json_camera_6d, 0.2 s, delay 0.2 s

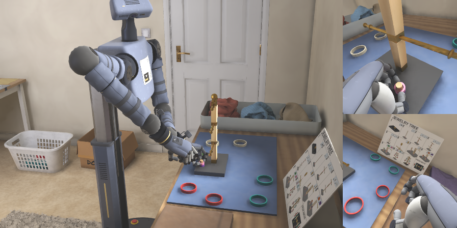R 47 181 1427, 8 79 61, 99 1 -15, 22, tips 17 21 106, 16 73 108, 6 44 74, -10 40 66, -21 39 59. L 145 241 1786, 38 92 1, -69 29 -67, 11, tips 18 -29 106, 18 -64 108, 6 -44 67, -10 -41 60, -21 -40 54. Base. Camera 892, -4 -94 -35
{"right": {"position": [0.047, 0.181, 1.427], "rotation": [0.124, -0.614, 0.780, 0.989, 0.013, -0.146], "gripper": 0.022, "thumb": [0.017, 0.021, 0.106], "index": [0.016, 0.073, 0.108], "middle": [0.006, 0.044, 0.074], "ring": [-0.010, 0.040, 0.066], "little": [-0.021, 0.039, 0.059]}, "left": {"position": [0.145, 0.241, 1.786], "rotation": [0.620, -0.248, -0.744, -0.686, 0.290, -0.668], "gripper": 0.011, "thumb": [0.018, -0.029, 0.106], "index": [0.018, -0.064, 0.108], "middle": [0.006, -0.044, 0.067], "ring": [-0.010, -0.041, 0.060], "little": [-0.021, -0.040, 0.054]}, "base": [0.000, 0.000, 0.000]}

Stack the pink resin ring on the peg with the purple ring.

{"right": {"position": [0.047, 0.181, 1.427], "rotation": [0.124, -0.614, 0.780, 0.989, 0.014, -0.146], "gripper": 0.022, "thumb": [0.017, 0.021, 0.106], "index": [0.016, 0.072, 0.108], "middle": [0.006, 0.044, 0.074], "ring": [-0.010, 0.040, 0.066], "little": [-0.021, 0.039, 0.059]}, "left": {"position": [0.145, 0.241, 1.786], "rotation": [0.620, -0.248, -0.744, -0.686, 0.289, -0.668], "gripper": 0.011, "thumb": [0.017, -0.028, 0.106], "index": [0.018, -0.064, 0.108], "middle": [0.006, -0.044, 0.067], "ring": [-0.010, -0.041, 0.060], "little": [-0.021, -0.040, 0.055]}, "base": [0.000, 0.000, 0.000]}
